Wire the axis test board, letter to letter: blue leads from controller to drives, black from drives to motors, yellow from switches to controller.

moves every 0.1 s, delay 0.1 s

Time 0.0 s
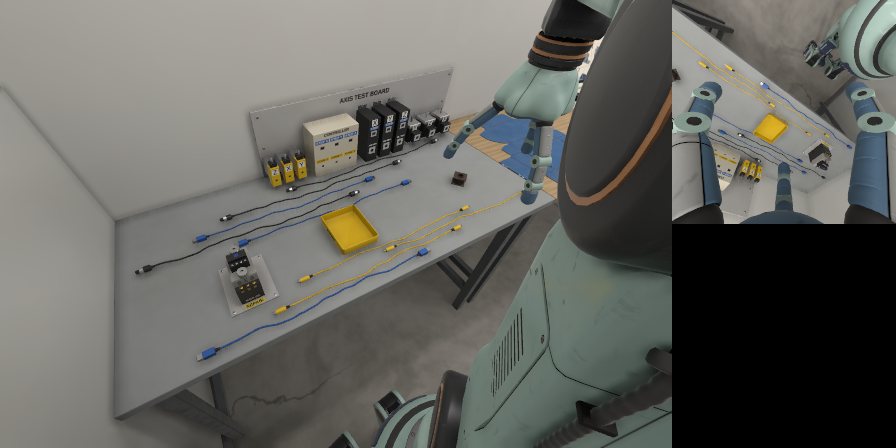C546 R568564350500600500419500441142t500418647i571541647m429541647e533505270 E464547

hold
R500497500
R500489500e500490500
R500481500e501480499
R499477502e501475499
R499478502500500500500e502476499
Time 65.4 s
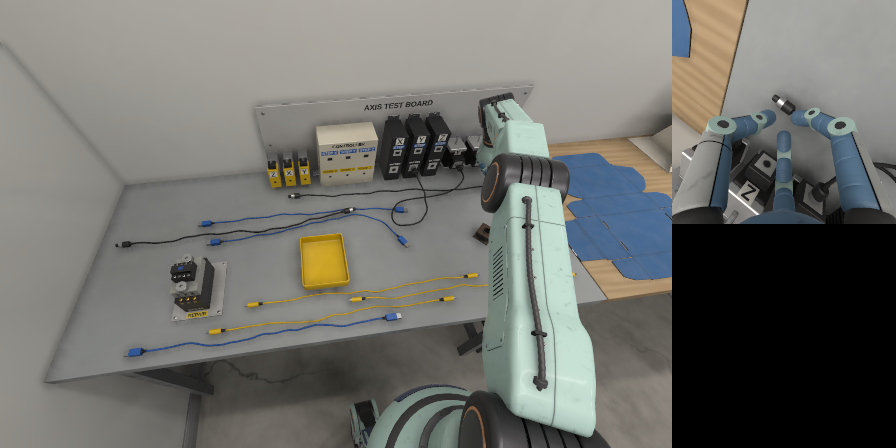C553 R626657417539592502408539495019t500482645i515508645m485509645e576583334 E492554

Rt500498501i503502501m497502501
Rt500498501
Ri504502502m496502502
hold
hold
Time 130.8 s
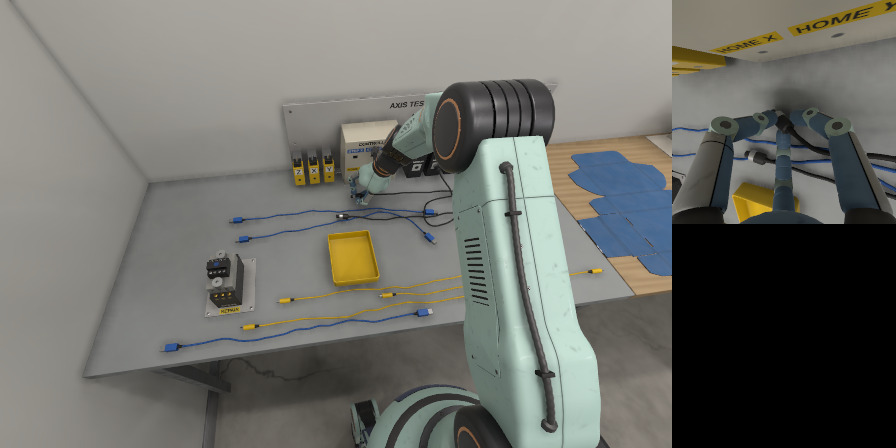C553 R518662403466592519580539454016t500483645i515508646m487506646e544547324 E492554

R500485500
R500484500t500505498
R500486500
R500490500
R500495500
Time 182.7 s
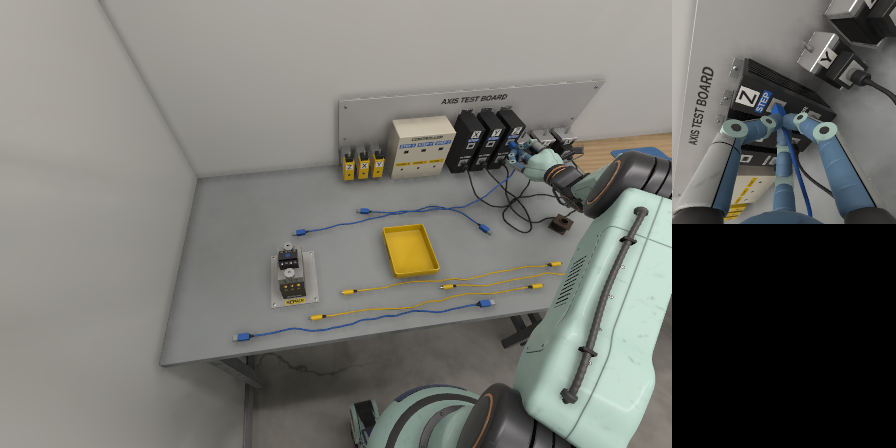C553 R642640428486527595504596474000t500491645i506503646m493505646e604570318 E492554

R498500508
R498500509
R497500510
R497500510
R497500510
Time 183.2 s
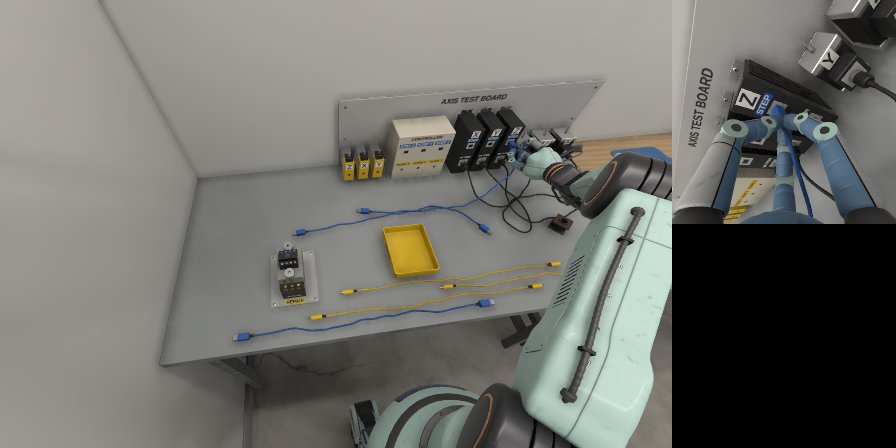C553 R642640429486527595504596473000t500491645i505504646m493505646e604570319 E492554

R497500512
R497500514
hold
hold
R497500510t500519488i473483477
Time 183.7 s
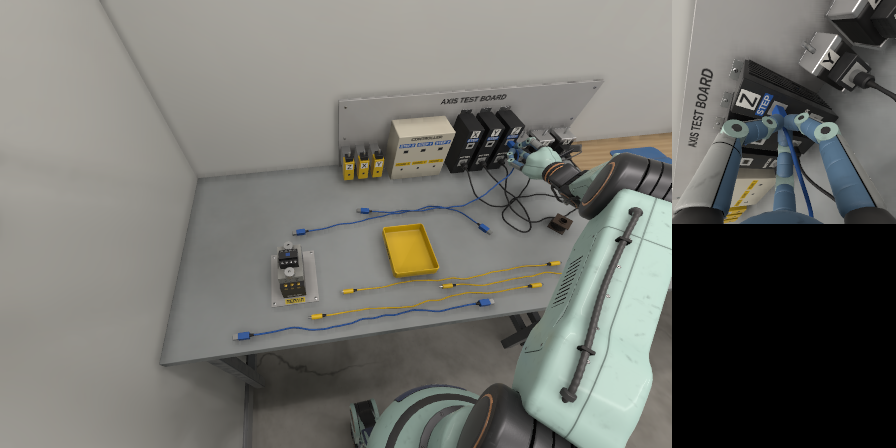C553 R642640430486527595504596473000t500492645i505504646m493506646e604571319 E492554

R497500507t500511492i482488485m518488486
R498500504t500497499i500499496m501498496
R498500502t500486501i513507500m488505500
R499500499t500484502i516508501m486506501
R500500496t500484503i516509502m486506502
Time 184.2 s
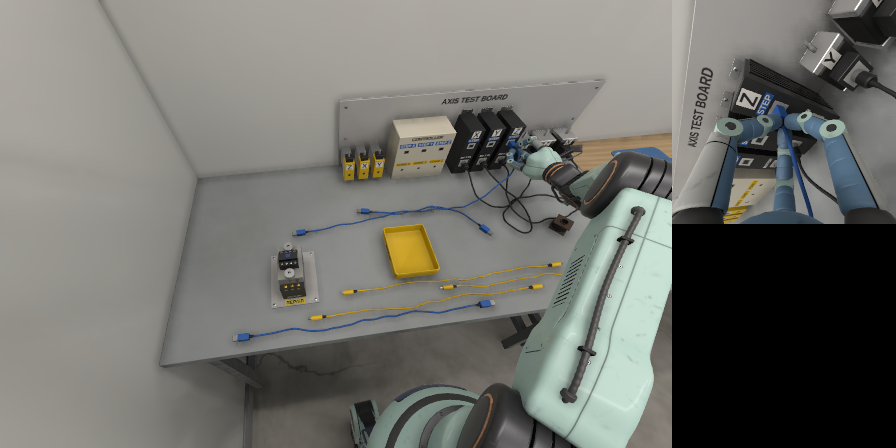C553 R642640429486527595504596473019t500481645i514508645m485509645e604570318 E492554

R501499495t500494501i507504501m494503501
R501497494t500500501
R501491489t500502500
R500486482499500501500i499499500
R493487475494504504500
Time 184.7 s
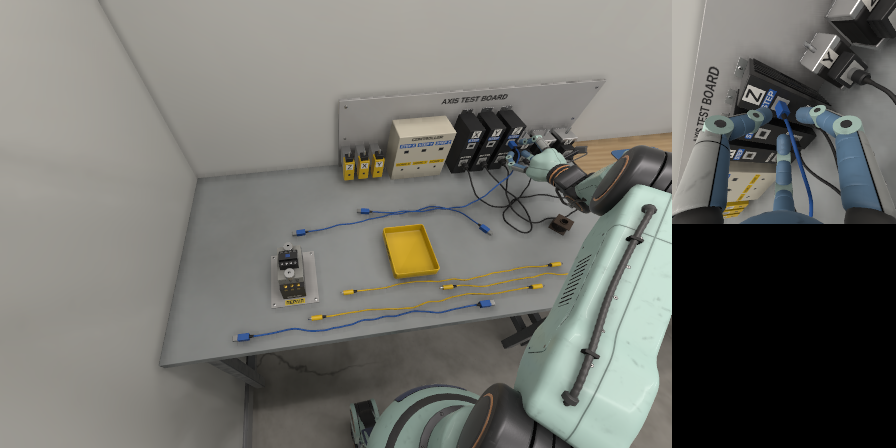C553 R642636423486527595504596473032t500476647i521512646m479512646e604564315 E492554

R486491473488509508500
R482495478484514509500
R482499483482518509500
R484501487482521509500t500506498i493496497m507496497
R486502489483522509500t500502500i498499500m502499500
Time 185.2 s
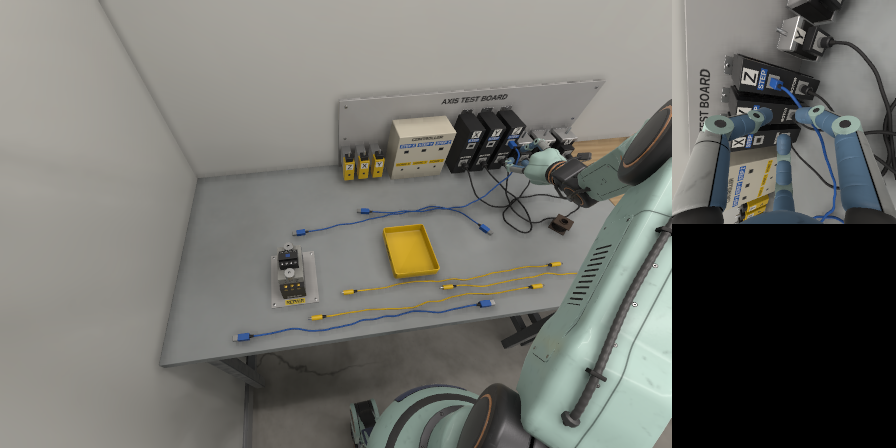C553 R634635412505551586477584451029t500477646i519511646m480511646e591542310 E492554

R486502490485523508500t500508497i490495496m510495496
R486502491486524506500t500498501i502502502m498502502
R487502493487525505500i503502502m498501502
R486503493487526505500t500496502
R486504492489526504500m498501501
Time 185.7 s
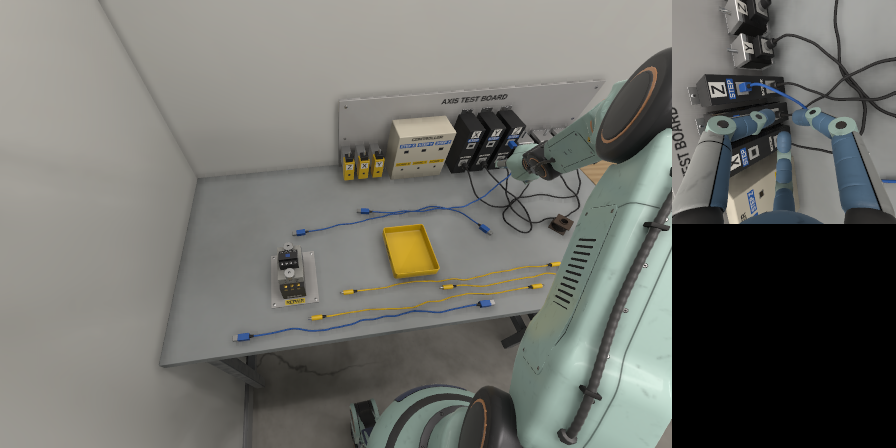C553 R628637406531573561444566450027t500478646i518511647m482510647e577534310 E492554

R486503492490526502500
R487502493492527501500
R486504494493527501500
R487505494493527500500
R487505494494528499500
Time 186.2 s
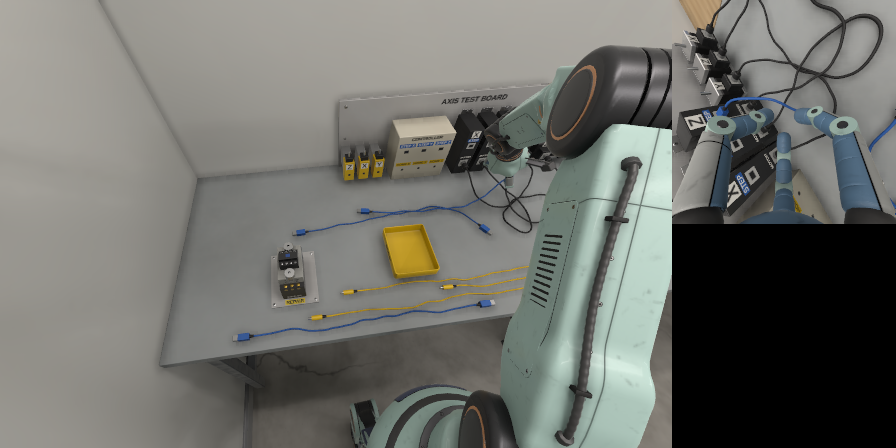C553 R621639401552581528422558476028t500478647i519511647m481511647e567537316 E492554

R487505494495529499500
R488505494495528498500
R489505494496528497500
R489505494497528496500
R489505494498528496500
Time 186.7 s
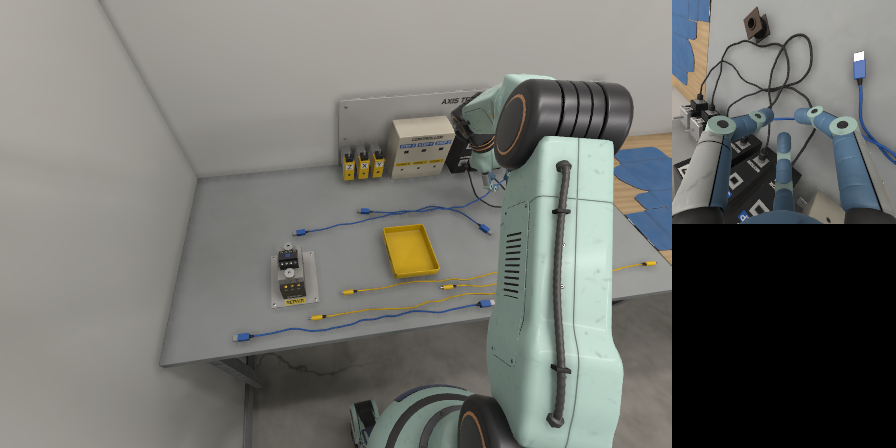C553 R615642397560580492422561515028t500478647i519511647m481511647e562551326 E492554

R490506493498528496500
R490507493498527496500
R489508492498528495500
R485510489497527495500
R482514485496524495500
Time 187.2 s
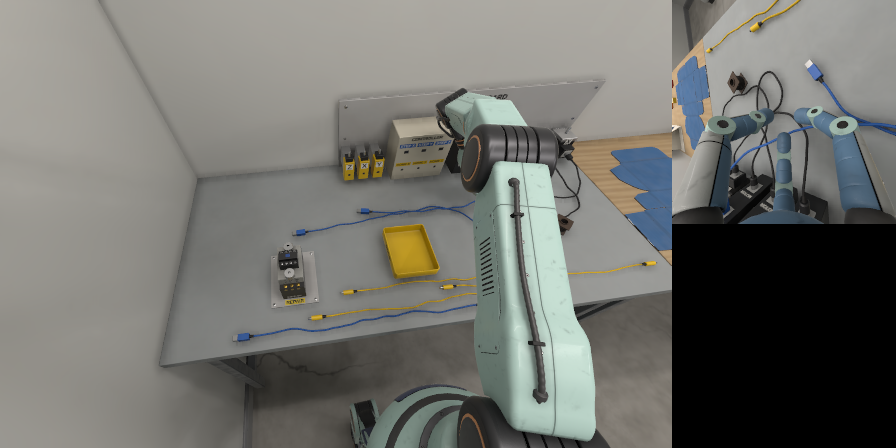C553 R608646391553574458444567549028t500478647i519511647m481511647e562574335 E492554

R483520483495515497500
R486525483495507499500
R493523487497502500500
R499520492498500500500
R501512496
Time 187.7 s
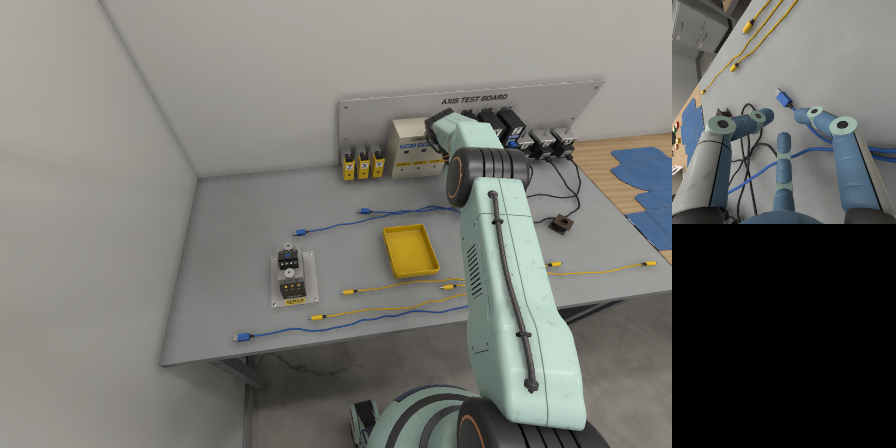C553 R602657384548569446454572552028t500478647i519511647m481511647e561582337 E492554

R501505499
hold
hold
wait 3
R504502494500498500500
R508505489500497500500
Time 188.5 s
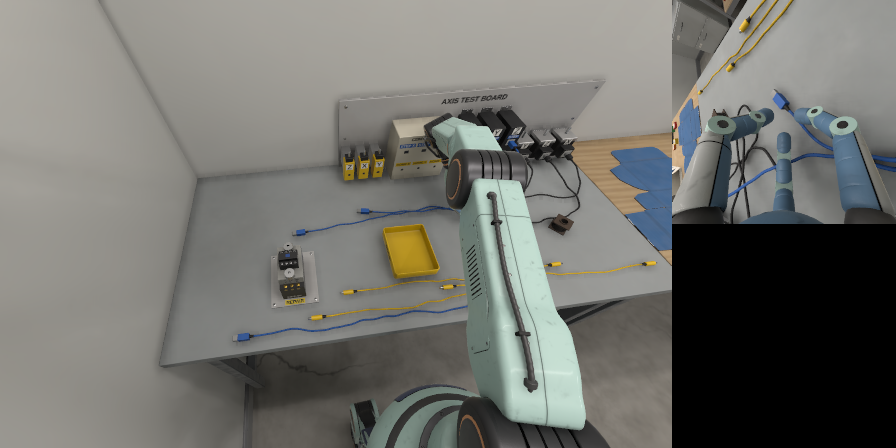C553 R602658383548569447453572551028t500478647i519511647m481511647e561580337 E492554

R509507486501496500500
R510509486501496500500
R510509488500496500500
R509509491500496500500
R507508493
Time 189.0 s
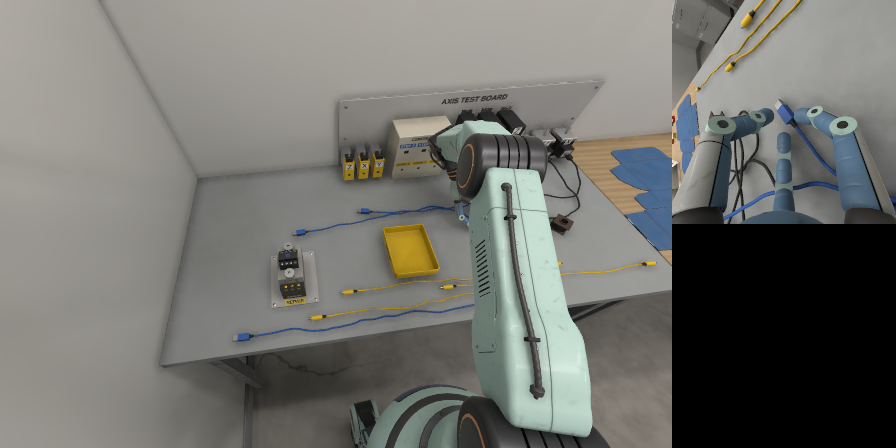C553 R608663376552569451450572548028t500478647i519511647m481511647e562572335 E492554

R506507494
R504505497
R501504499t500505500i495497500m505497500
R500504500
R500504500t500505500
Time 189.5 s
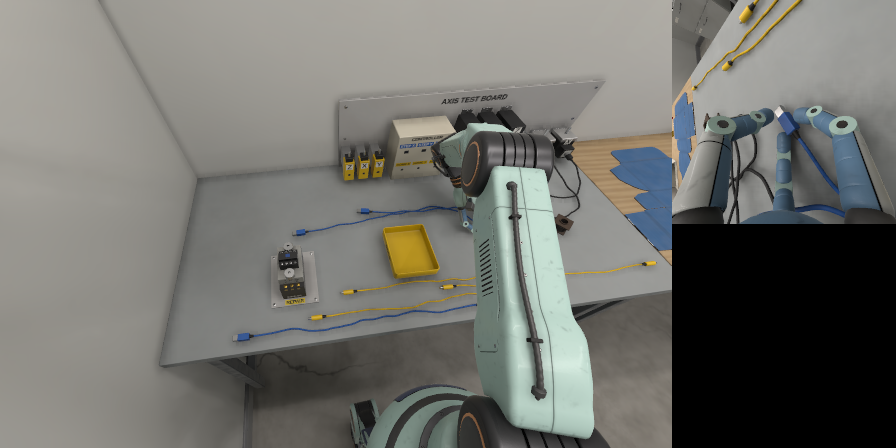C553 R610666374553570451449572548023t500480647i517508647m483509647e563573335 E492554

R500503500t500505500i495499500m505499500
R500503499t500505500i499502500m501501500
R500504499t500505500
Rt500505500
Rt500505500
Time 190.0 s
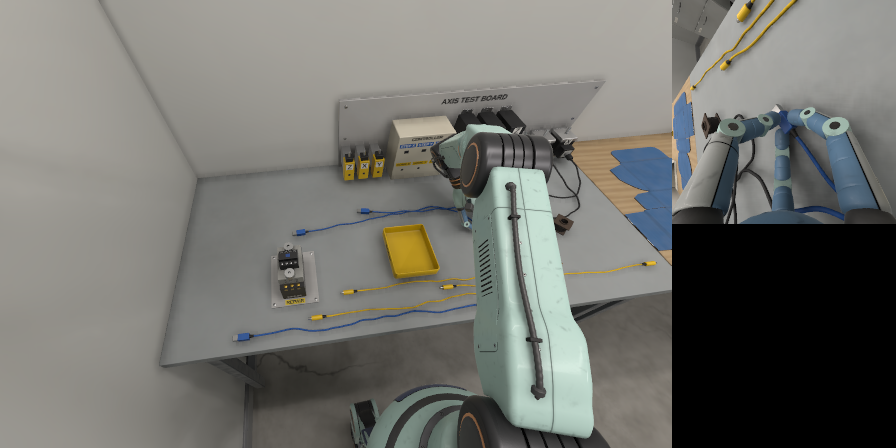C553 R610666375553570452449572548012t500488647i514505646m486505646e563573335 E492554

Rt500502498i497502499m504501499
Rt500505497i492498497m509498497
Rt500509494i487495493m514495493
R500500500t500510495i486495494m514495493
R500497500
R500495500t500507496i486496493
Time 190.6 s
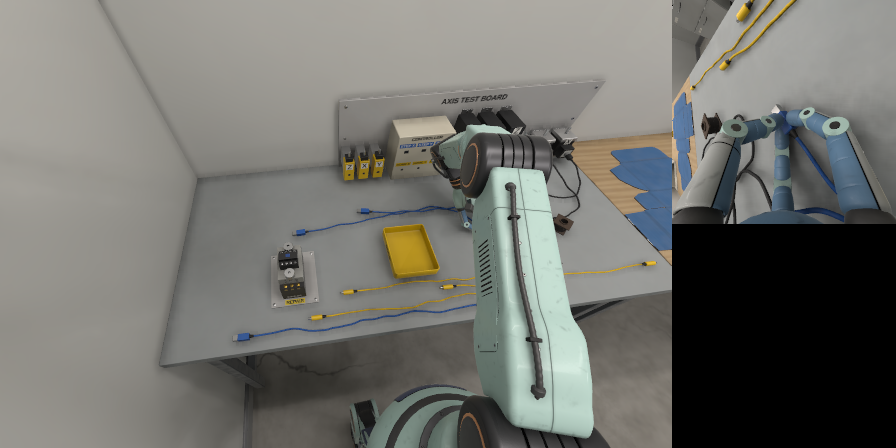C553 R610666374553570451449572548008t500492645i513504645m487505645e563573335 E492554

R500493500m514495493
R500490500t500504498i485495492
R500487500
R500483500
R500482500i485496492m515495492
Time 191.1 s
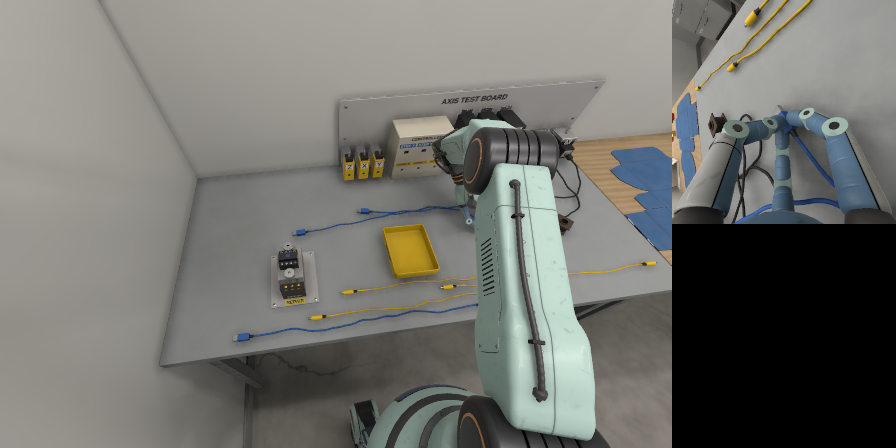C553 R610661374553570451449572548007t500493644i513505646m487505646e563568334 E492554

R500484500
R500490499
R500494500t500503498m515496492
hold
Ri484496492
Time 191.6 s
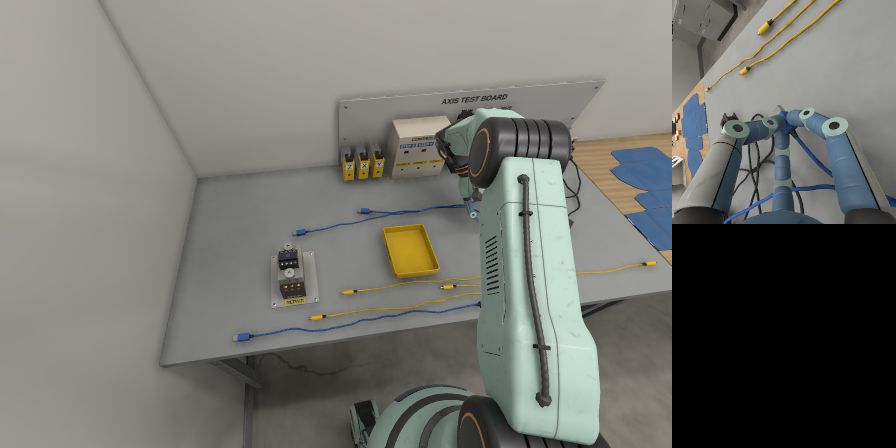C553 R610655374553570451449572548007t500493644i513505646m487505646e563565332 E492554

Rt500503499
R500499501t500505498i482495490m518495490
R503490507501498500500t500506497i480494488m520493489
R507481513503495500500i479494487m520493488
R508478515504487501500t500506497
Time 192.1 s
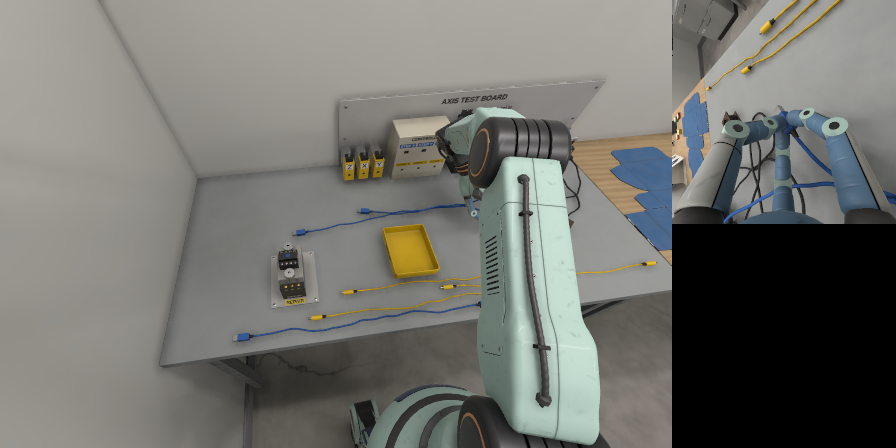C553 R611652377554570453448571547006t500494644i513505645m488505645e563563332 E492554

R507480514504479502500m521493488
R506484511503474502500
R505487510502472502500
R505489509501471502500i479495488
R505491508500471502500
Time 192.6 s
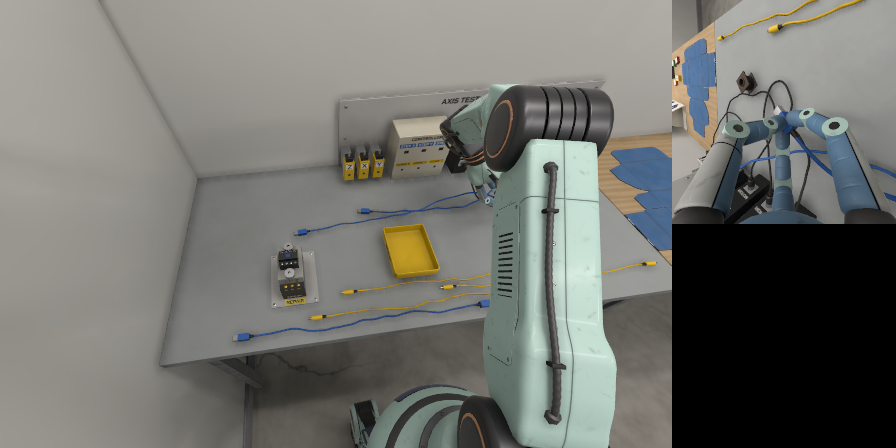C553 R615643384565574483430567524006t500494644i513505645m488505645e561545323 E492554

R505492508500471503500t500505498
R506492509500472503500i479495488m521494488
R507493509501472502500
R507494510501472502500
R507494511501471502500
